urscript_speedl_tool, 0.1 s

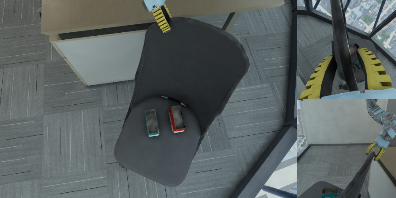R 82 623 511, 51 64 -57, -29 -50 -82, 45. Base. Camera 1561, 0 95 32, 100 0 0

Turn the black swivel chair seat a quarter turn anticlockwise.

speedl(in_tool([0.000, 0.000, 0.000, 0.00, 0.00, 0.00]), a=5)
rq_move(241)
set_base([0.000, 0.000, 0.00])
